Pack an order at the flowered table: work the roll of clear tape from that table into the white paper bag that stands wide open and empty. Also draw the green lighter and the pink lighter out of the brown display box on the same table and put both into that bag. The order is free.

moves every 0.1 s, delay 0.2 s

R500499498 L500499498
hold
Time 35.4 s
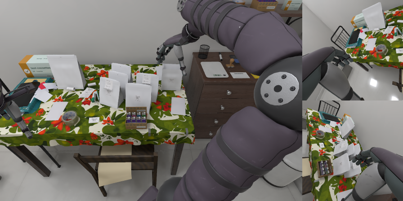C544 R524597398500600500428500570114t515476637i521609641m504609641r487610636l472611618e552539291 L393614337500600500572500430115t515524637i521391641m504391641r487390636l472389618e410545227

Ri501500500r500488501l500497502
Ri502500500m501500500r501451491l498472508
Ri502500500m502500500r502429464l501433494
Rm502500500r504441438l505425459
Ri501500500r502472452l506455439
hold
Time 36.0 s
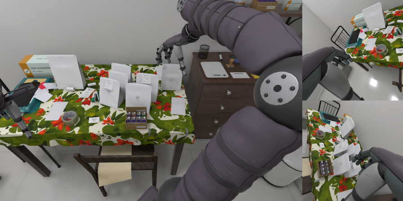C544 R524597398500600500428500570114t515475637i523609641m505609641r489545612l471557621e552539291 L393614337500600500572500430115t515524637i521391641m504391641r487390636l472389618e410545227

Rr501499492l502501484
Rr500501494l501502495
R495500502500501501500r500501495
R488502507501502502500
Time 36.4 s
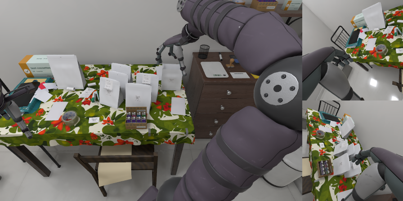C544 R524597398500600500428500570114t515475637i524609641m506609641r491531574l477530566e552539291 L393614337500600500572500430115t515524637i521391641m504391641r487390636l472389618e410545227

R476505514501503504500
R466508519501504505500
R456512523500506507500
R449515527500507508500
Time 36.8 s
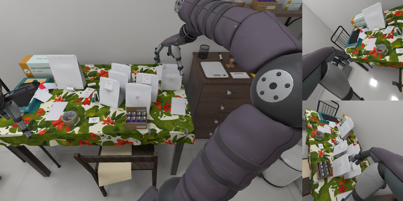C544 R519598401498600500430498571114t515475637i524609641m506609641r491532570l477532563e550538295 L393614337500600500572500430115t515524637i521391641m504391641r487390636l472389618e410545227

R443517528500508510500
R440519528500508511500
R439520526500509511500
R439521524500509511500
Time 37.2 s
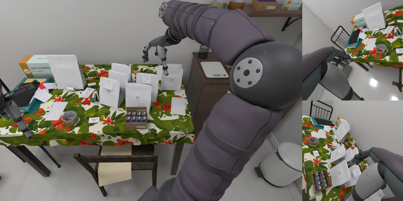C544 R503603410489599500436493576114t515475637i524609641m506609641r491532570l477532563e543539304 L393614337500600500572500430115t515524637i521391641m504391641r487390636l472389618e410545226

R438523522500509511500
R438524520499509512500
R438526519499509512500
R438527517498510512500
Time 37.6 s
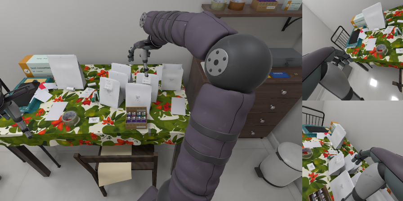C544 R483610418477597501445486582114t515475637i524609641m506609641r491532570l477532563e535540313 L393614336500600500572500430115t515524637i521391641m504391641r487390636l472389618e410545226

R438528514498510513500
R437529512498510513500
R438531510497511513500
R439533508497511513500
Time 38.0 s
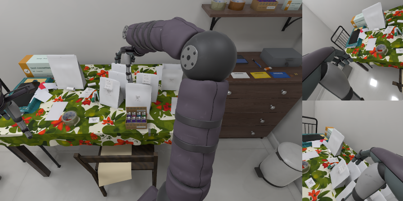C544 R462618424465594501456482588114t515475637i524609641m506609641r491532570l477532563e526543322 L393614336500600500572500430115t515524637i521391641m504391641r487390636l472389618e410545226

R439535505496511514500
R441537503496511514500
R441539500496512514500
R442540498496513514500
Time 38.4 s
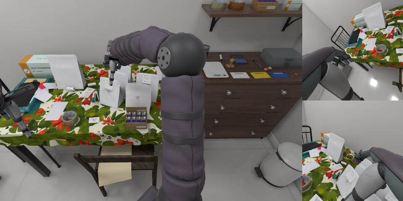C544 R442629427452588502469480593114t515475637i524609641m506609641r491532570l477532563e515548329 L393614336500600500572500430115t515524637i521391641m504391641r487390636l472389618e410545226

R444542495495513514500
R446545493495513514500
R448547489495514515500 L501499499
R450550486495514515500
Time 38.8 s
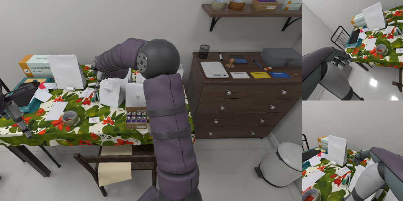C544 R423642427440580505485482597114t515475637i524609641m506609641r491532570l477532563e503555336 L393614336500600500572500430115t515524637i521391641m504391641r487390636l472389618e410545226

R453552483494515515500
R457554480494515515500
R461555476494516514500
R466556474495516514500
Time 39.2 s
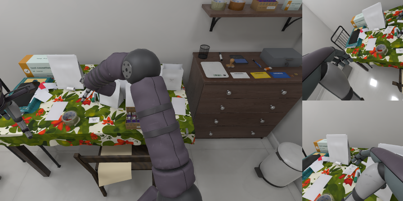C544 R407657423429569511502487599114t515475637i524609641m506609641r491532570l477532563e493566343 L393614336500600500572500430115t515524637i521391641m504391641r487390636l472389618e411545226

R472553472495515513500
R478548473496514512500
R484539476497512509500
R489530481498509507500
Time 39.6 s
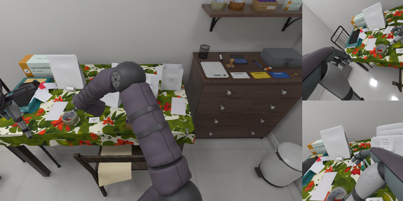C544 R396674416422559520521495598114t515475637i524609641m506609641r491532570l477532563e484578348 L393614336500600500572500430115t515524637i521391641m504391641r487390636l472389618e411545226

R493520486499506505500
hold
hold
hold
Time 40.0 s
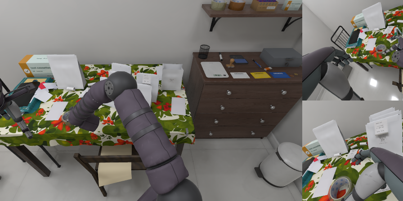C544 R392684411420553526531499595114t515475637i524609641m506609641r491532570l477532563e479585349 L394614336500600500572500430115t515524637i521391641m504391641r487390636l472389618e411545226

hold
hold
hold
R501499499
R501498499
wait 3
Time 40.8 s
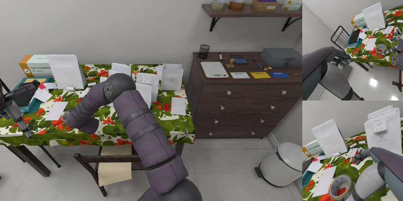C544 R392684410419553527531500595114t515475637i524609641m506609641r491532570l477532563e479585349 L394614336500600500572500430115t515524637i521391641m504391641r487390636l472389618e411545226

R500500499
R496507500
R491516502
R485527504
R481534506
R480535507499500500500t500505502i500498500m500497500r500501499l500500499
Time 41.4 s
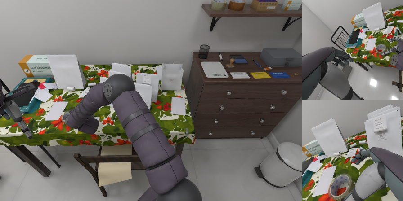C544 R389688411419553526531500595114t515475637i524609641m506609641r491532570l477532563e477589349 L393614336500600500572500430115t515524637i521391641m504391641r487390636l472389618e411545226

R480532507t500503501i500497500
R480524507t500506502i500497500m500497500r500500499
R480517506t500499500i500501500m501500500r500500501
R480511505t500499500i500499500m500499500l500500501
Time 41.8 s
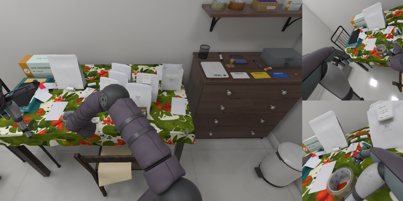C544 R384698413419553526531501595113t515479639i524607641m506607641r491533570l477532562e471601350 L394614336500600500572500430115t515524637i521391641m504391641r487390636l472389618e411545226

R482507504i500499500
R488503503
R494501501
hold
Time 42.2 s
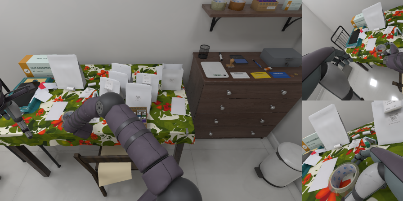C544 R377702415419553526531501595112t515479639i524606641m506606641r491533570l477532563e467607348 L394614336500600500572500430115t515524637i521391641m504391641r487390636l472389618e411545226

Rt500507501i500494500m500494500
Rt500514501i500488500m500488500
Rt500513501i500488500m500488500
Rt499500500i500501500m500501500
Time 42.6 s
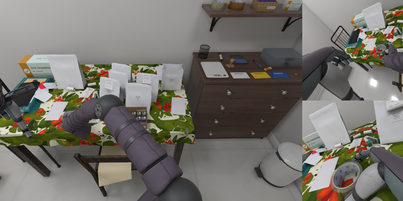C544 R376703415419553526531501595104t515483640i524602641m506602641r491533570l477532563e467607348 L394614336500600500572500430115t515524637i521391641m504391641r487390636l472389618e411545226

Rt500503502i500501501m500502500r500500498l500500498
Rt500510503i500498501m500498500r500500496l500500497
R501498500t501518501i499490500m500490499
R501493500i499490500r500500496l500501497
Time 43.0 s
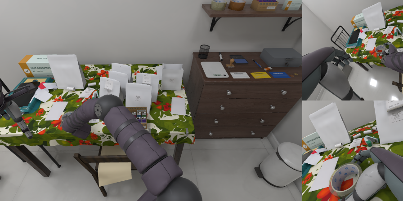C544 R376703415419553526531501595094t515489641i524599641m506598641r491533569l477532562e467607348 L394614336500600500572500430115t515524637i521391641m504391641r487390636l472389618e411545226

R502488500t500514501r500501496l500501497
R503479499l500501497
R503473498r500501497l500501497
R504468498i500492500r500501497l500501497
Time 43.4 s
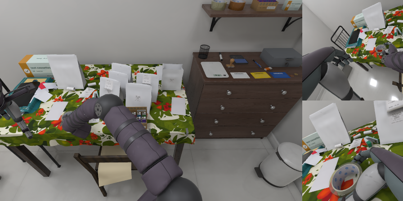C544 R377701415419553526531501595090t515491640i523597641m506596640r491533564l477533558e468605348 L394614336500600500572500430115t515524637i521391641m504391641r487390636l472389618e411545226

R504470498
R503477499t502515501r500501497l500501497
hold
Rm500493500r500501498l500501498
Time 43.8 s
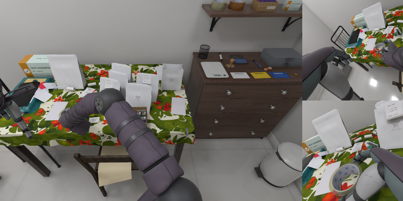C544 R378692415419553526531500595090t514491640i524597641m506596640r491534561l477534555e470597348 L394614336500600500572500430115t515524637i521391641m504391641r487390636l472389618e411545226

hold
hold
R503489501503498499500
R505479503506495498500
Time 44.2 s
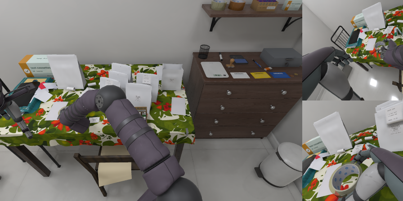C544 R378690415419553526531501595090t515491640i524597641m506596640r491536558l477535552e470596348 L394614336500600500572500430115t515524637i521391641m504391641r487390636l472389618e411545226

R509465506510491497500
R513456507512489496500
R518449509515487495500
R522443510517486494500
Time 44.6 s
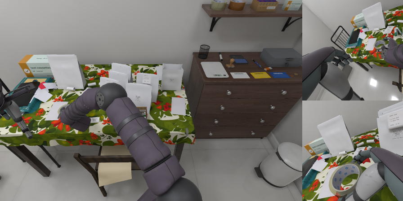C544 R379684416419553525525494597090t515491640i524597641m506596640r491536558l477535552e473590348 L394614336500600500572500430115t515524637i521391641m504391641r487390636l472389618e411545226

R527440512518486493500
R532439514519486493500
R539442517519487492500
R544446520519488491500
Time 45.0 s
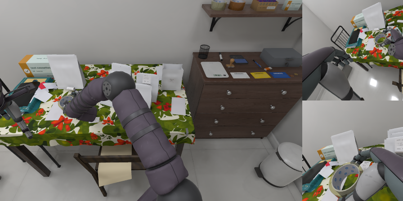C544 R386666419419555522510475596090t515491640i524597641m506596640r491536558l477535552e483578347 L394614336500600500572500430115t515524637i521391641m504391641r487390636l472389618e411545226

R549452522518490491500
R553457524517491490500
R557464525517492489500
R560469526516493489500
